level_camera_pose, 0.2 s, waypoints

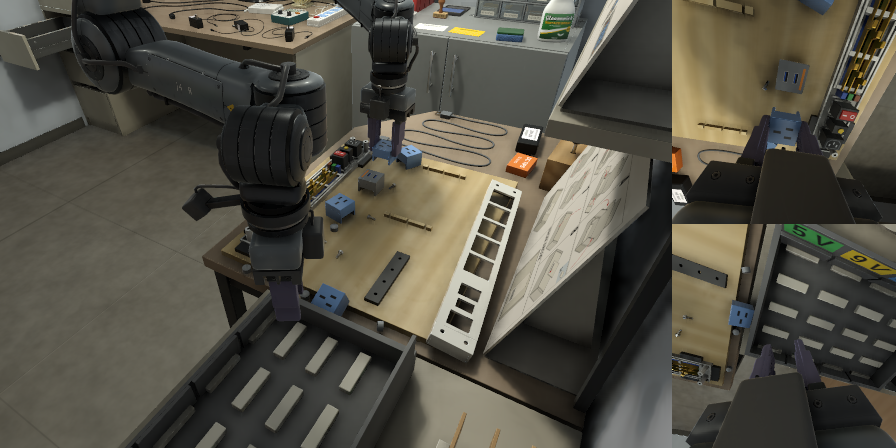R -67 407 364, 0 100 0, -1 0 -100, 31. L 89 451 811, 0 100 -1, -86 0 51, 39. Base. Camera 531, -2 63 78, 100 3 0
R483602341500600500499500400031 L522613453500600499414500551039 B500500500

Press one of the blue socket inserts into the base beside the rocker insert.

L517609452500600500414500551030
